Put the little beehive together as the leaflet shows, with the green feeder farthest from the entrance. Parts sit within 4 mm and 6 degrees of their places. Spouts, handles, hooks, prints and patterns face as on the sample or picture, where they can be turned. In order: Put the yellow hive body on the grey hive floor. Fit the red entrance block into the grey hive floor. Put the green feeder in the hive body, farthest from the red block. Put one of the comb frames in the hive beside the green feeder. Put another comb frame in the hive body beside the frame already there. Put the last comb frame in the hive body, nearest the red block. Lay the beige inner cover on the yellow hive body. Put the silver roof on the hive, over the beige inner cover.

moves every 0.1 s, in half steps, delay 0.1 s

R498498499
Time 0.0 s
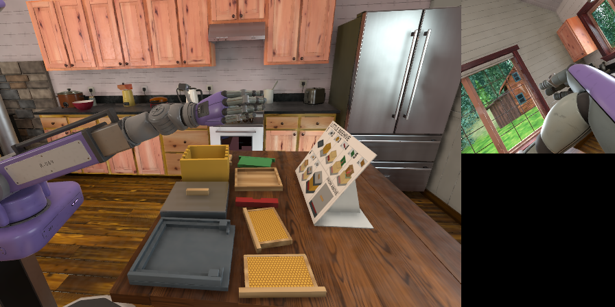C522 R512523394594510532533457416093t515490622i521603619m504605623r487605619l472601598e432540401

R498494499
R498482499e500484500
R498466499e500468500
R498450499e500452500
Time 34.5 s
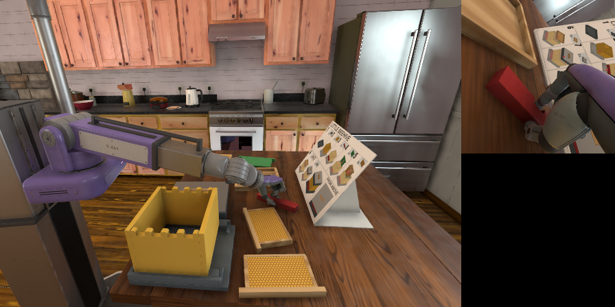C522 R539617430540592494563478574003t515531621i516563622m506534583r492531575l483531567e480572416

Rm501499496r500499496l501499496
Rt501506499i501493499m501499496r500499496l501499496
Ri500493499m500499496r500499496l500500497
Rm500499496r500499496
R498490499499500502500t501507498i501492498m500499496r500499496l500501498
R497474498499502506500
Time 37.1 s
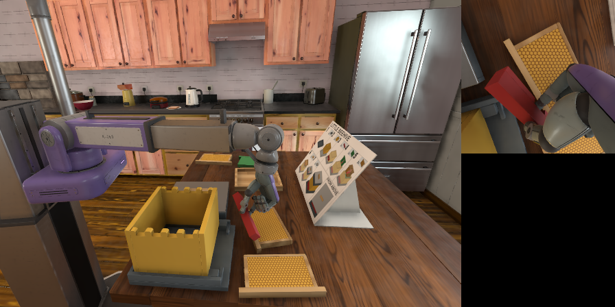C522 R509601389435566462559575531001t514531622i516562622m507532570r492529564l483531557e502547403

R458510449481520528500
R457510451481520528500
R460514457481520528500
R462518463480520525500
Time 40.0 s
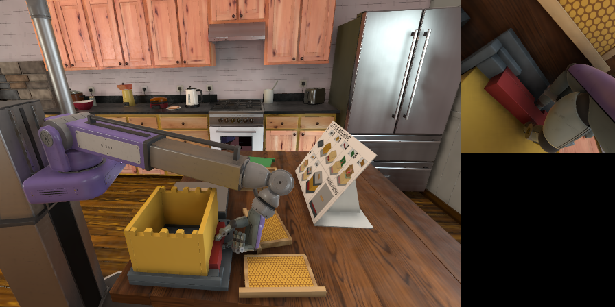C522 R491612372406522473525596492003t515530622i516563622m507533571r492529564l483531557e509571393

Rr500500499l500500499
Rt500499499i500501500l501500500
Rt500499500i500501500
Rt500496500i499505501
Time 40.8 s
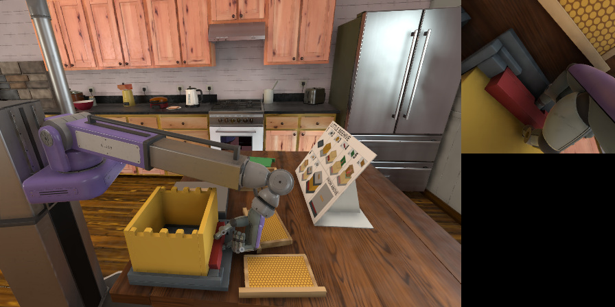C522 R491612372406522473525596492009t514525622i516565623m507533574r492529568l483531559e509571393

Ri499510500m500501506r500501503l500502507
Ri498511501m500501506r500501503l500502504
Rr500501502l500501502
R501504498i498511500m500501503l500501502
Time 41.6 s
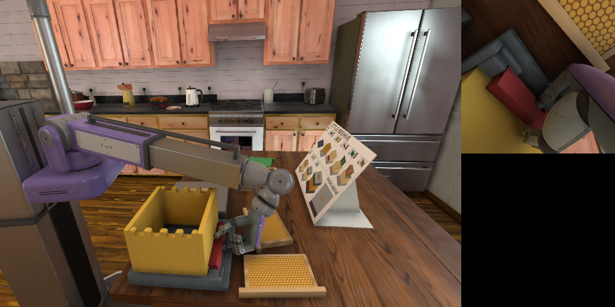C522 R491612372406522473525596492012t515525622i515567623m506536586r491532578l482532570e509570393

R508496498i499513500
R511496497
R513494498
R512492500
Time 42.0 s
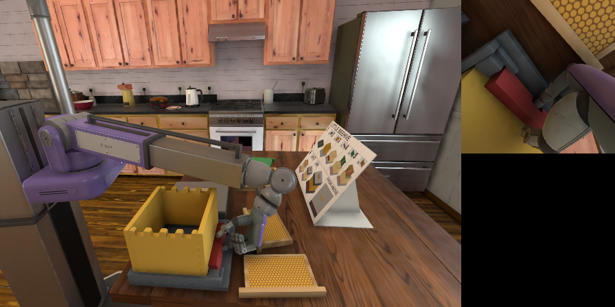C522 R493611372406522473525596492014t515525622i515571623m506536587r491532578l482532570e510569392

R512490500
R510490499i499506500
Ri499503500
Ri500500499
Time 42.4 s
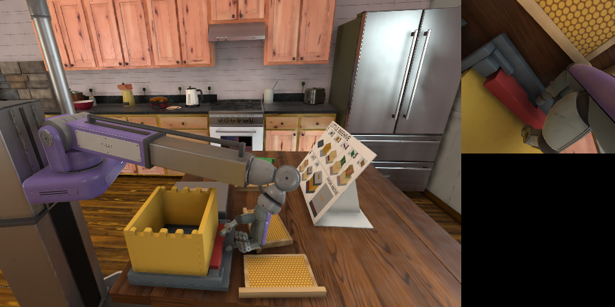C522 R496609372406522473525596492017t515525622i514578623m506536587r491532578l482532570e513568392

Ri500497500
Ri501493500
Ri501493500
R500498500
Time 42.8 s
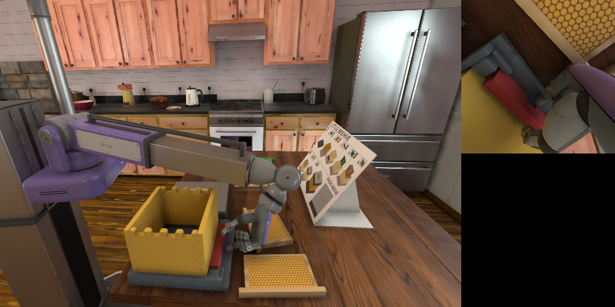C522 R496609372406522473525596492016t515525622i514576623m506536587r491532578l482532570e513568392

R502490504502496497500i500497500
R506480509504492493500
R509472520506488487500
R510468530509484482500
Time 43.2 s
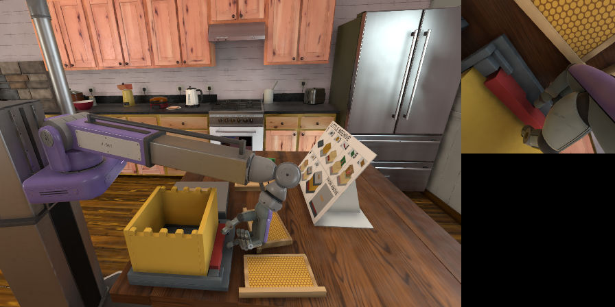C522 R497608372408525471527596494014t515525622i515570623m506536587r491532578l482532570e513566393

R511464539509478477500
R510462546510478476500
R509462547509478477500
R508468545510480480500
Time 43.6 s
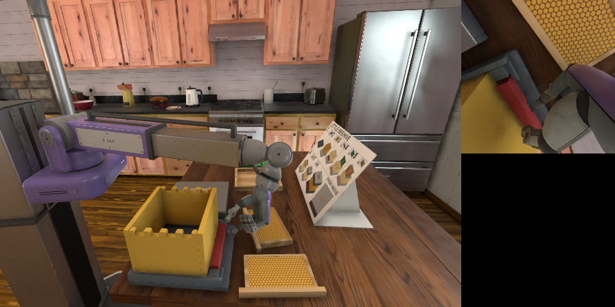C522 R500601379417539461541591504013t515525622i515570623m506536587r491532578l482532570e507555402

R506474536509484482500
R505478526507488485500
R502486515
R500496504501498498500
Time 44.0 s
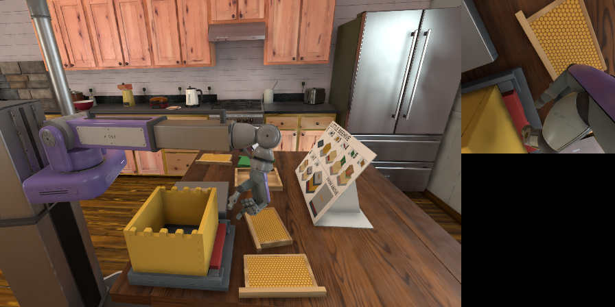C522 R502596387428552454551585515013t515525622i515570623m506536587r491532578l482532570e501547409

hold
hold
R497498501
hold
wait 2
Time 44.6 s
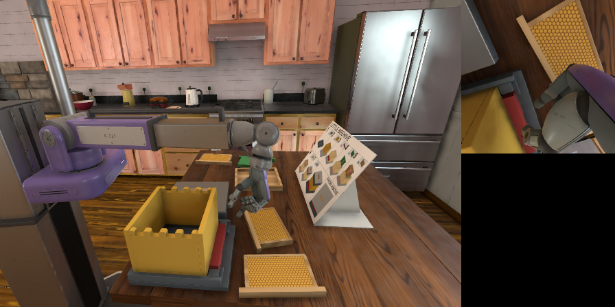C522 R502596388429552453552584516013t515525622i515570623m506536587r491532578l482532570e501547410

hold
Rt500499500i500503500
Rt499487503i500518499m499508510r500502504l500501501
Rt499467501i502540491m498533525r497517524l498506513
Rt499449491i505549483m497567525r494555537l491533531
Rt500452482i505543477m497581509r495588522l487571523
Rt500470484i504523484m500561495r498578503l489580499
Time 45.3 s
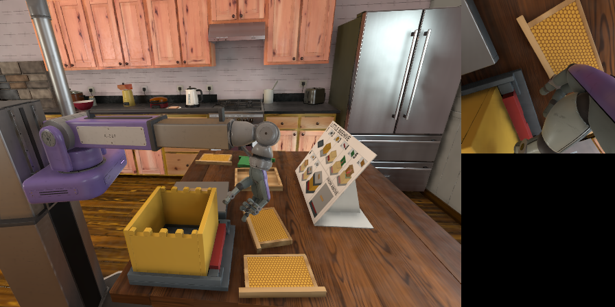C522 R502596388429552454552584516074t514496624i516605617m504565611r489547602l479539584e501547410

Rt501485487i503511490m501531491r502547489l492560480
Rm501515492r502517491l498529477
Rr501511492l500510488
Ri500501499l501505494
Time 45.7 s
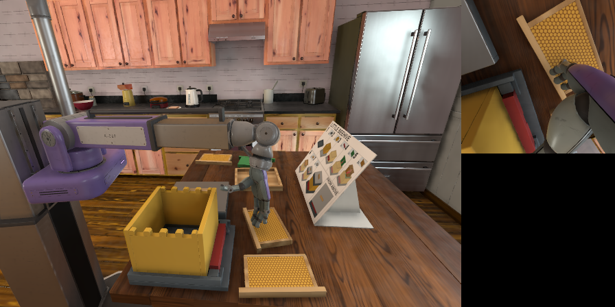C522 R502596388429552454552584516093t514464606i521629600m504627606r487625605l467619583e501547410

B500503500
B499512500
B498527500
B498541500
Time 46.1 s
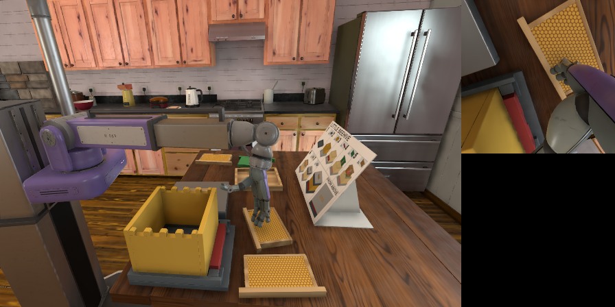C522 R502596389429552454552584516093t515464605i521630599m504632603r487632599l468624577e500547411

B498552500
B497558500
B497559500
B497556500
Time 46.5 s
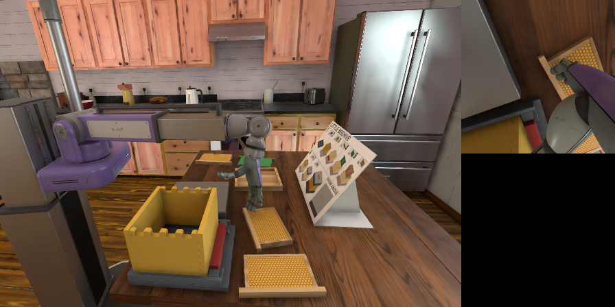C522 R499596410429552454552584516093t515464605i521630599m504632603r487632599l468624577e497546432

B498549500
B498539500
B499525500
hold
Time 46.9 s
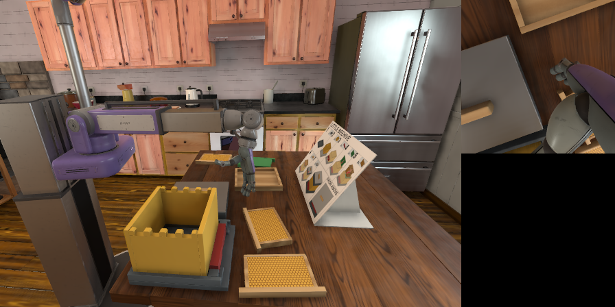C522 R495596431429552453552584515093t515464605i521630599m504632603r487632599l468624577e494547453

R499500495
hold
hold
hold
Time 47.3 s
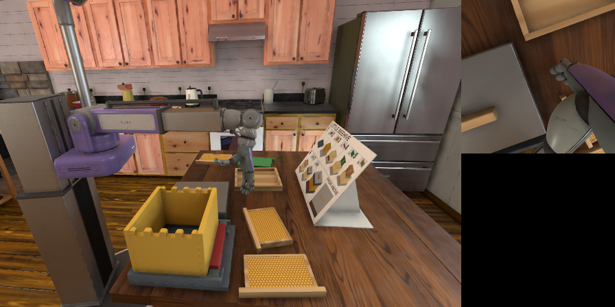C522 R495596433429552454552584516093t515464605i521630599m504632603r487632599l468624577e494547455

hold
hold
R507498523506494494500t500502501i500498502m500498502r500498502l501498503
R514498550511486490500t500506504i500495505m500495505r500494505l502496506
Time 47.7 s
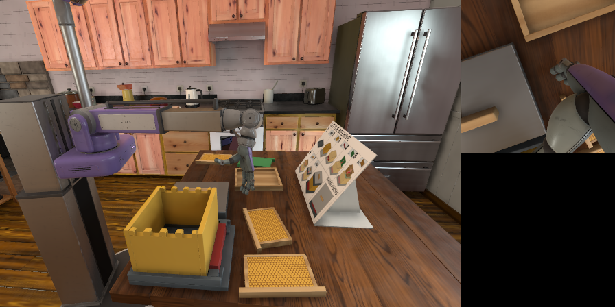C522 R495596433429552453552584516093t515464605i521630599m504632603r487632599l468624577e494547455

R523498575517480484500t500508507i500491508m500491508r500491508l502493509
R526498588520476482500t500509508i500489509m500490509r500489509l503492509
R528500592523474481500t501508507i500496504m500496504r500495505l501496504
R529502595523472481500t501505503i500498501m500499500r500496504l501497503
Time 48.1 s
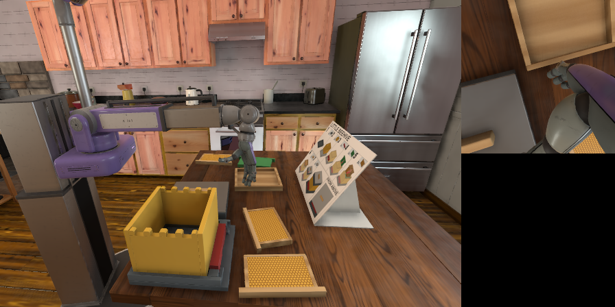C522 R500596446440563451556577531093t515471612i521622607m504624610r487624607l470618585e492544464

R530506593523472481500t500499500i500499501m500499501r500501500l500501500
R531508596523472481500t500502501i500495504m500495504r500497502l500499502
R531510596523474481500m500496504r500497502l501497503
R531512596522474478500t500503502i500499500m500500499
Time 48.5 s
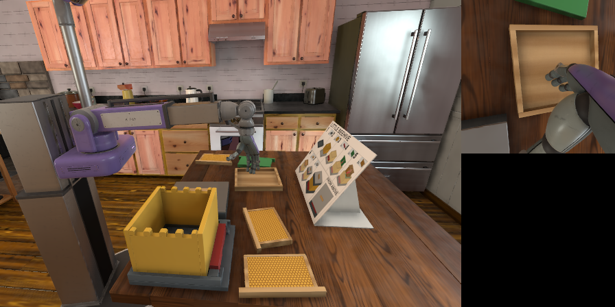C522 R507598466459577452557563553093t515475615i521619609m504621613r487621610l471616587e490543476

R531516596522474478500t500506503i500497501m500499500
R531518596522474478500t500497498i500499500m500498501
R531518596523474477500t500499499i500499501
R529518595523474477500t500501500i500499500m500499500
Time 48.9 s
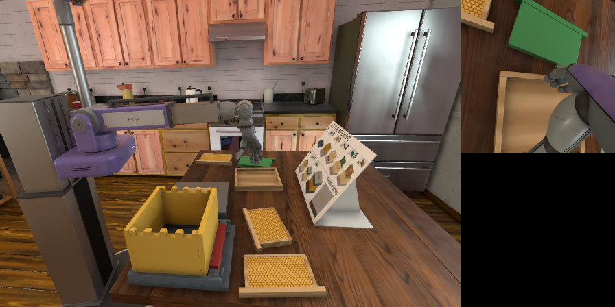C522 R514602486478588458553546571093t515480618i521615611m504618614r488618612l472612590e488545486

R528518589523474477500t500500499i500501500m500500501
R529520588523474477500
R526522581522474476500t500499499i500501500m500500501
R524522576522474476500
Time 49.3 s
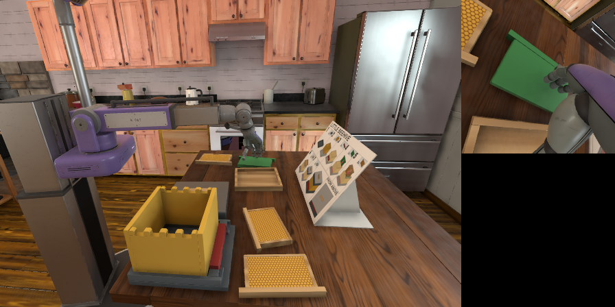C522 R521606505499596471544527586093t515478616i521616611m504618615r488618612l472612590e487550494

R520522564522476476500
R515520549522478478500
R508516533518482483500
R505512519513486487500
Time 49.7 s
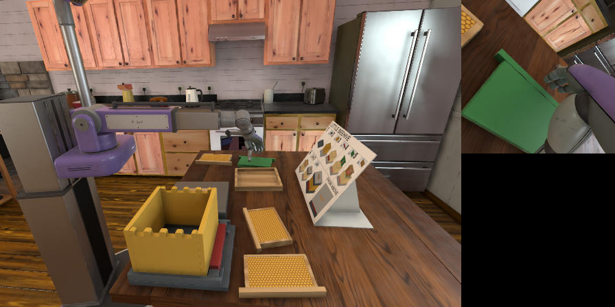C522 R526610519519597486531508595093t515478616i521616611m504617616r488618612l472612590e487557498

R502506508507492492500
hold
hold
hold
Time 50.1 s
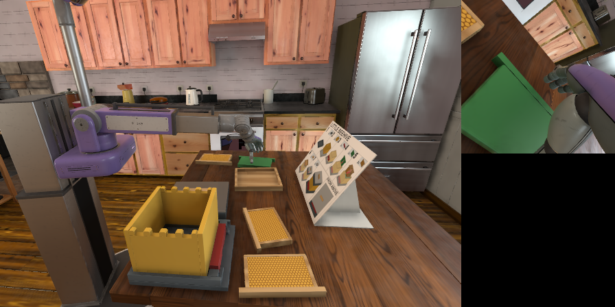C522 R528612522525597493525501597093t515478616i521616611m504617616r488618612l472612590e486561497

hold
R499498497
hold
R499498497
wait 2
R499516497501498498500
R501532498t500502501i500498501m500497501r500498501l500499501
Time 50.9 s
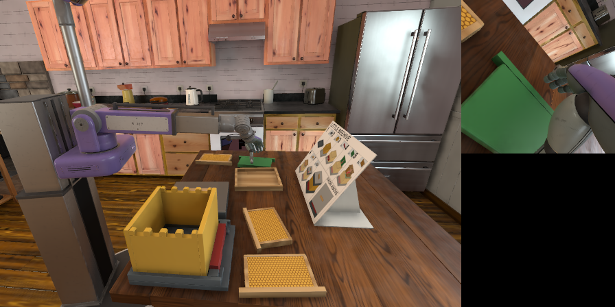C522 R528613522525597493525500597093t515478616i521616611m504617616r488618612l472612590e487561497

R501534498503500499500t500505503i500495504m500494504r500494504l500495504
R500522500t500509505i500492506m500491506r500491506l500492506
R498510499t500510505i500490506m500489506r500489507l500490507
Rm500495503r500492504l500495504
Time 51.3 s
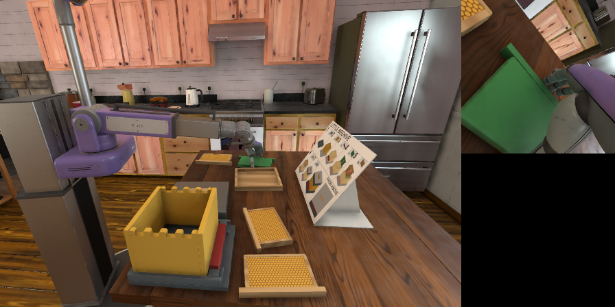C522 R528619522525597494525499597093t515483619i521610616m504611620r488612616l472607595e487566496

Rt501499500i500496502m500494502r500494502l500496503
Rt501500498i500494502m500499500r500495500l500496502
Rt500509501i500490503m500497500r500499500
Rt500520504i500487504m500495501r500498501
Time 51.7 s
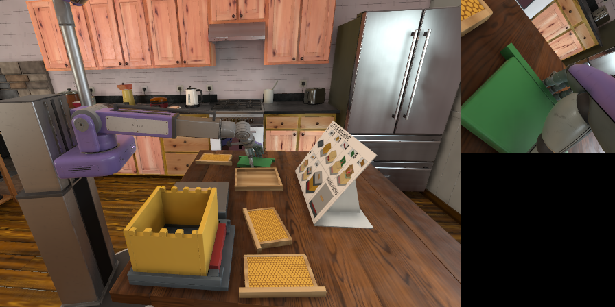C522 R528619522525597495525499597093t515483618i521607618m504605622r488604619l472600599e487567496

Rt499522505m500495501r500497501
Rt499522504i500484505m500491502l500499501
Rl500498501
Rt499520502
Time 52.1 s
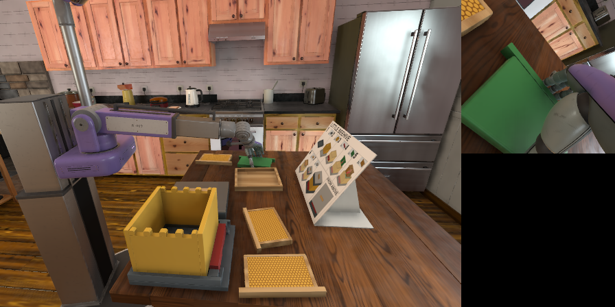C522 R528619522525597494525499597093t515487621i521608617m504606622r487605619l472599600e487567496

R498500499r500495502l500499501
hold
R498496499
R498476496498500499500
R495450490t497520502r501496501
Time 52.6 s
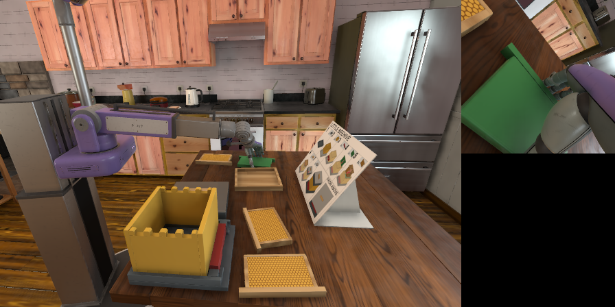C522 R528619522525597494525499597093t516487621i521608617m504606623r487605619l472597601e487566496

R486428473497500498500
R479416454497500498500
R471422431497498498500
R467434415
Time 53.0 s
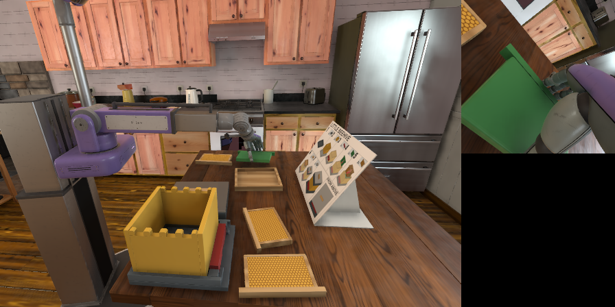C522 R526606517526596492525501597093t515487621i521608617m504606623r488606619l472597601e484556493

R464448401498500499500
R461454395t496519501r500495502
R460462392
R462468393499500502500
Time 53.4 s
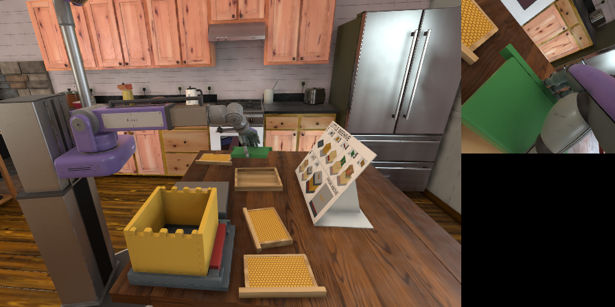C522 R519595498527596492524502597093t515487621i521608617m504606623r488606619l472597601e477546478

R463470391
R461472390m500490501r501497501
R461472390
R460474389
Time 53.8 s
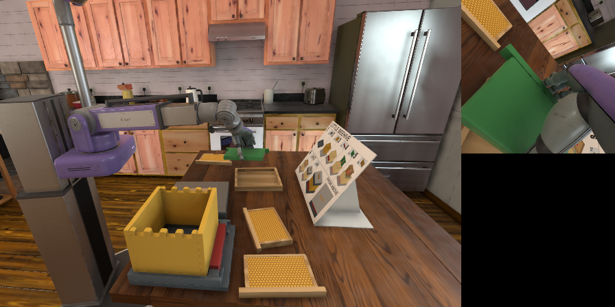C522 R512589477527596492524502597093t514487621i521608617m504606623r488606619l472597601e471541460

R461474390498502503500
R461474390
R461474390499500502500
R461476390
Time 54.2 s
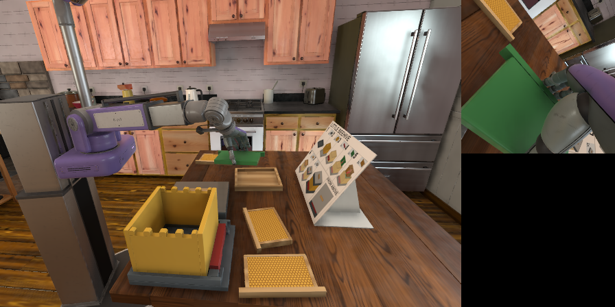C522 R504583454526596491525502597093t514487621i521608617m504606622r488606619l472597601e465536441

R461476390t498518502m500489502r500496501
R461476387
R460476389
R461478390
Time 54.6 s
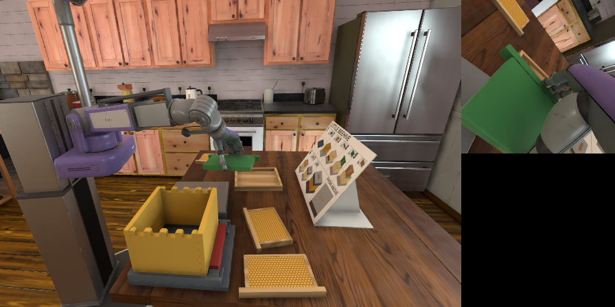C522 R496579432526596491524502597093t514487621i521608617m504606623r488606619l472597601e459532423

R460480389499500502500t499519502r500493502
R460484389
R460488392
R463494398
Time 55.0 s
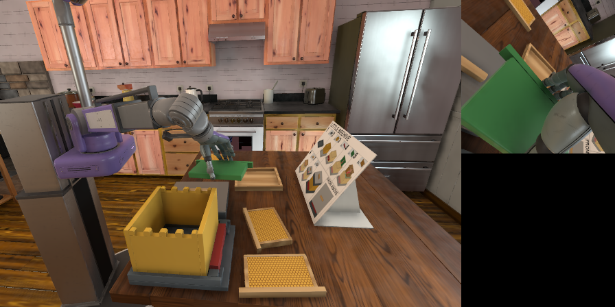C522 R488575410526596491524502597093t514487621i521608617m504606623r488605619l472597601e453529403

R469504416502500501500
R476514439
R486522466502500501500
R494522487
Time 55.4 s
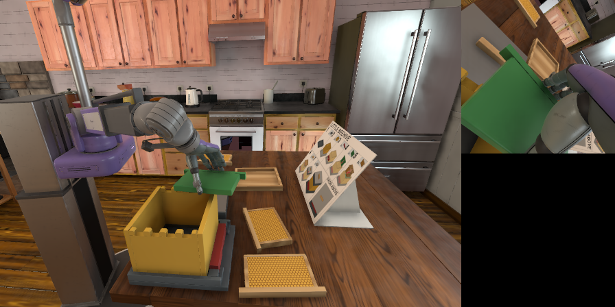C522 R482575393526596493524501597093t515487621i521608617m504605623r488605619l472597601e449529387

R498514499
R499504502
hold
Rt497518502
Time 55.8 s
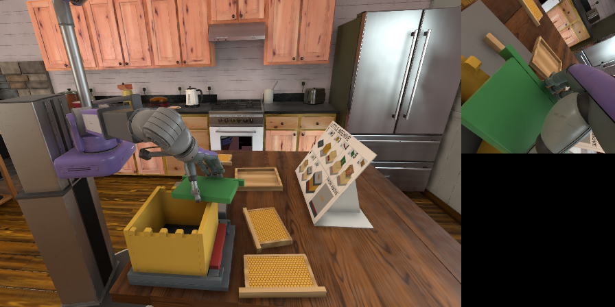C522 R481579391525597493524501597093t515486621i521608617m504605623r488605619l472597601e448532385

hold
hold
hold
R501498503
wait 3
R499500502t498509502i500492503m500495501r500497501
R499502502t500501500i500501500m500501500r500501500
R499502502t500499500
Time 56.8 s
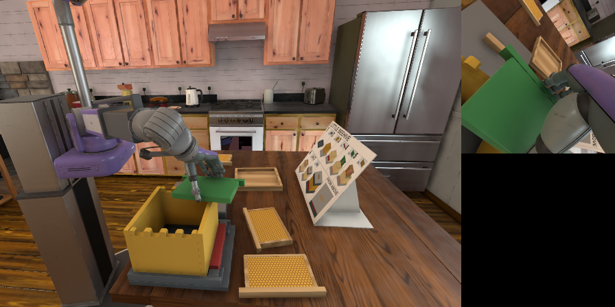C522 R481579391525597493524501597093t515486621i521608617m504605623r488605619l472597601e449532385

Rt500500499m500501499l500501499
Rt500499499i500500499r500501500
R499496502i500502499m500501499l500502499
R499484502499502502500t500496497i500505496m500505497r500505497l500504498
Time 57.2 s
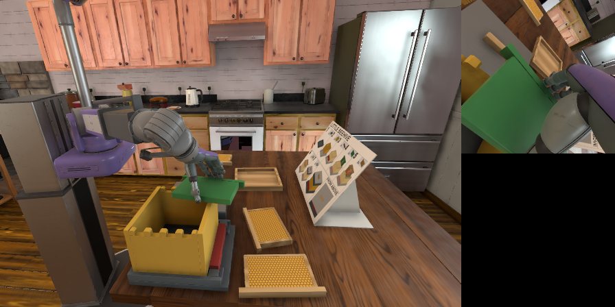C522 R481580391525597493524501597093t515484620i521610616m504607622r488607619l472598601e449533385

R500470504497502505500t504492495i500507494m500509495r500507496l501506496
R502466508490504513500t500494496i500507495m500508495r500509494l500510493
R505468515482504517500t498501501i500493504m500496502r500496502l499500500
R508470521477506523500t497509504i500487507m500490505r500489504l500493504
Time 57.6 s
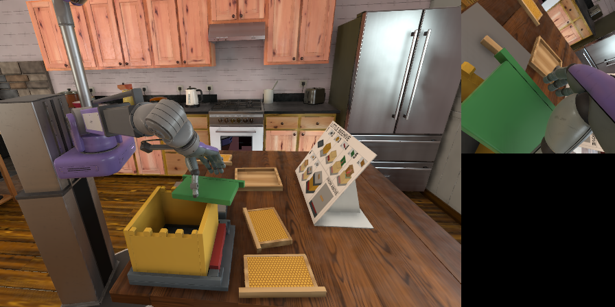C522 R481575392521597490526505597093t518479616i521616611m504615618r488614615l472604597e450528387

R508470529474506524500t499512506i500485508m500487506r500487505l500488507
R509476531471506525500t501511504i500488505m500489503r500489502
R509482531468504523500t501508502i500490503m500489500r500491501
R509488531465502519500t500506501i500491503m500489500r500491500l500496502
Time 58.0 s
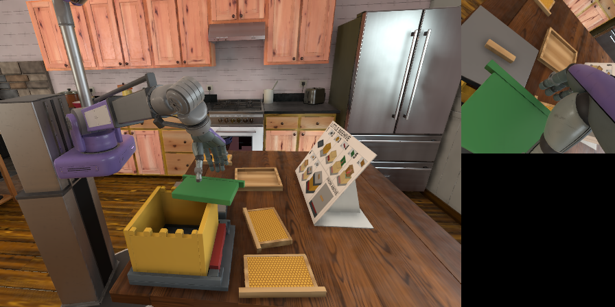C522 R483570396505596472527526593093t515489621i521602619m504603623r488602619l472595602e458519399

R509494531465500516500t500505500i500492502m500489500r500490500l501494502
R509500531464500513500t500506500i500498501m500489500r500489500l501491503
R509504531464498513500t500508500i500497501m500489500r500489500l501491503
R506506532462498512500t500510500i500495501m500489500r500489500
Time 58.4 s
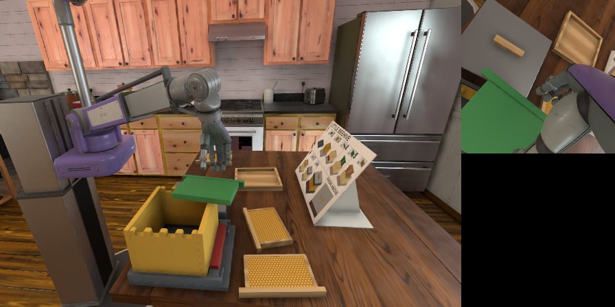C522 R484568401493586449523551583079t515496622i521592622m504589623r488590619l472589604e465517416

R507510530463498510500t500511500i500491501m500489500r500489500l500493502
R507512527462498509500t500511500i500489501m500489500r500489500l500492502
R506514525462498509500t500510500i500489500m500495500r500495500l500490502
R504516524463498508500t500510500i500490500m500495500r500495500l500495501
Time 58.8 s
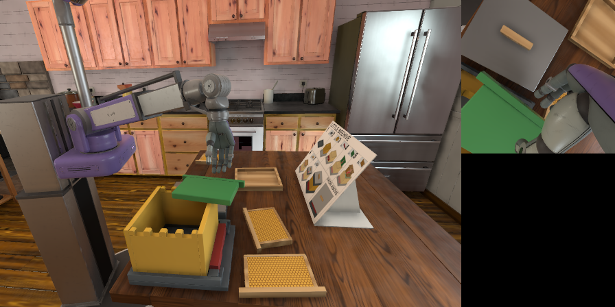C522 R486570406488569429517572567057t515508622i521584623m504576623r488576620l473580607e469521434

R504520521463496508500t500509500i500492500l500496500
R502522515461494507500t500509500i500496500l500499500
R502524513462494505500t500507500i500495500
R499524509462494505500t500502499i500495499m500498499
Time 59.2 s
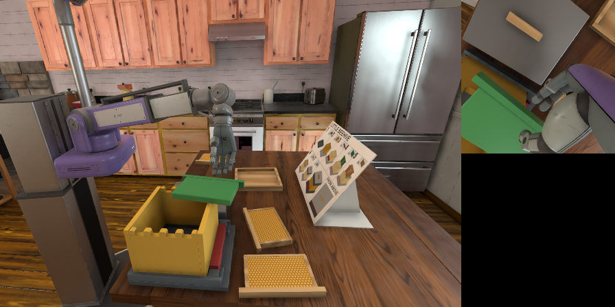C522 R487573409486546412511589545038t515519622i521574623m504571623r488571620l473573608e471529449

R499524506464494506500t500508498i500492499m500497499
R497524501464492506500t500501500i500499500m499500500
R496524495462492505500t500501500
R494520491463492503500m500502501
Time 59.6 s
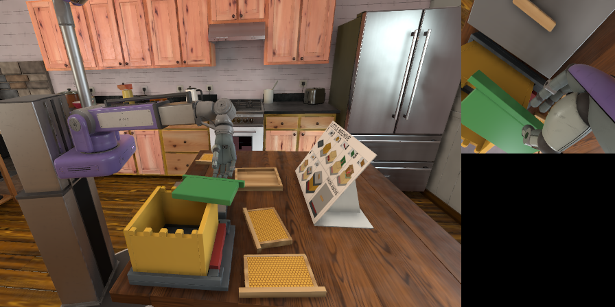C522 R487577410489521403506598520027t515526621i521567623m504569622r488571620l472573608e470541459

R491516488467494504500
R491512488472494504500i500501500
R493508489479494504500
R495504492487498502500
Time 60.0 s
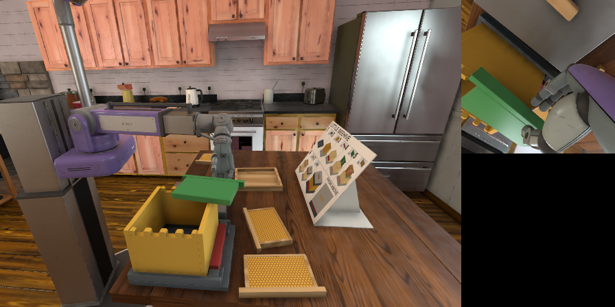C522 R486580408493497400503600497031t515525622i521570623m504571623r488571620l472573608e468553464

hold
R498500499500500500500
hold
hold
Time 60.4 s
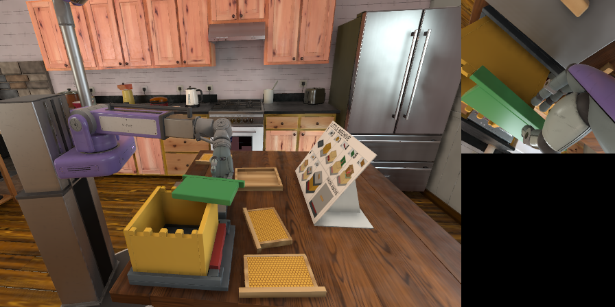C522 R486581407494491401502600491031t515525622i521571623m504571623r488571620l472573608e467556465

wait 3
R498500499
hold
hold
R498498499
hold
R496498495502500501500
R494500487503500502500
R493500484502500504500t500503501i500496500m500496500r500496500l500496500
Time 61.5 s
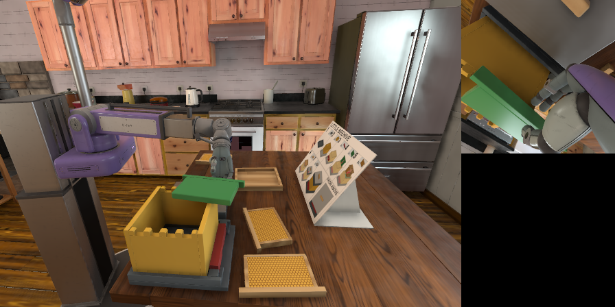C522 R485581406495492400502600492031t515525622i521571623m504571623r488571620l472573608e467556464

R495500485502500504500t500504501i500494500m500494500r500495500l500494500
R495500490t500504500i500494500r500494500
Rt500506500i500494500m500494500r500494500l500495500
Rt500506500i500494499m500494500r500494500l500495500
